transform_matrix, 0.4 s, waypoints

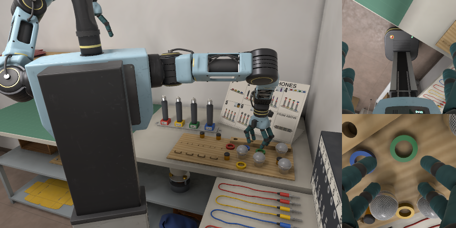R 197 -625 852, 1 0 -100, -87 -49 -1, 49, tips 18 -33 131, 19 32 131, -19 32 131, -19 -32 131. L 482 38 1338, 0 0 -100, 0 -100 0, 112, tips 19 66 131, 19 -66 131, -19 -66 131, -19 66 131. Base. Camera -713 -133 1441, 91 -11 -40, -14 -99 -6
right matrix: 0.494 -0.869 0.009 0.197 -0.870 -0.494 0.005 -0.625 0.001 -0.010 -1.000 0.852; gripper: 0.049; thumb: 0.018 -0.033 0.131; index: 0.019 0.032 0.131; middle: -0.019 0.032 0.131; ring: -0.019 -0.032 0.131
left matrix: 1.000 0.001 -0.002 0.482 0.001 -1.000 0.001 0.038 -0.002 -0.001 -1.000 1.338; gripper: 0.112; thumb: 0.019 0.066 0.131; index: 0.019 -0.066 0.131; middle: -0.019 -0.066 0.131; ring: -0.019 0.066 0.131
base: 0.000 0.000 0.000

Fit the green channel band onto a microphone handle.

right matrix: 0.515 -0.857 0.001 0.190 -0.857 -0.515 -0.001 -0.628 0.002 -0.001 -1.000 0.802; thumb: 0.018 -0.032 0.131; index: 0.019 0.033 0.131
left matrix: 1.000 0.000 -0.001 0.482 0.000 -1.000 0.001 0.038 -0.001 -0.001 -1.000 1.338
